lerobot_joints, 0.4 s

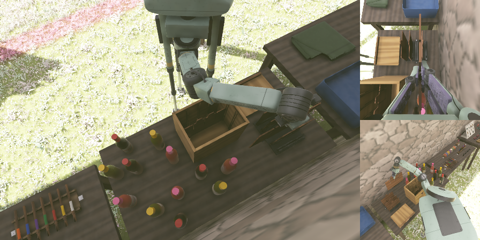R joints -7 118 -72 48 -56 106 -51, 644 419 1179, -24 37 -90, 83 55 1, 3. Torso joints 614. Base. Camera 960 98 1860, -38 -10 -92, -12 99 -6
{"j1.pos": -7.3, "j2.pos": 117.7, "j3.pos": -71.8, "j4.pos": 48.1, "j5.pos": -56.0, "j6.pos": 106.1, "j7.pos": -51.3, "grip.pos": 3, "t1.pos": 613.7, "forward.pos": 0.0, "left.pos": 0.0, "turn_left.pos": 0.0}

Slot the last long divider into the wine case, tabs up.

{"j1.pos": 10.2, "j2.pos": 118.1, "j3.pos": -65.6, "j4.pos": 62.1, "j5.pos": -49.0, "j6.pos": 107.7, "j7.pos": -50.6, "grip.pos": 0, "t1.pos": 612.8, "forward.pos": 0.0, "left.pos": -0.1, "turn_left.pos": 0.0}
